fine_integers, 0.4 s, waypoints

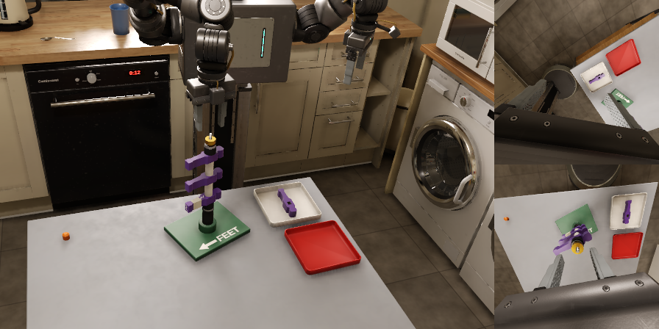R 548 -161 373, 0 0 -100, -25 97 0, 50. L 401 278 428, 0 0 -100, 78 -63 0, 110. Camera 1638 -355 1050, -78 21 -58, 21 97 7
54848,-16089,37310,-3953,31147,-14,4960,40109,27806,42794,28324,13564,-24,11000

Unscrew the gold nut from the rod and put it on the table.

54980,-16070,32840,-3285,31232,-22,4960,40108,27894,42771,28317,13563,-30,11000
